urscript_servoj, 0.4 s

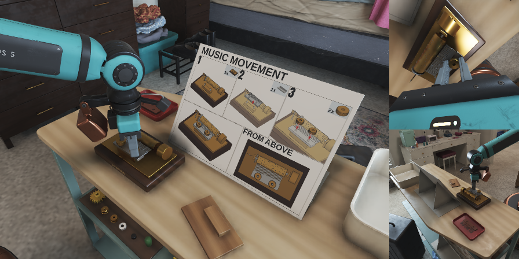R joints 15 5 107 0 68 -167, 664 -162 840, 0 0 -100, -47 -88 0, 23. Camera 443 -643 1304, 52 59 -62, 75 -66 1
servoj([0.2626, 0.0867, 1.8665, -0.0011, 1.1887, -2.9168])
rq_move(201)

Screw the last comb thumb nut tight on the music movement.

servoj([0.2653, 0.0844, 1.8697, 0.0066, 1.1812, -2.1131])
rq_move(254)
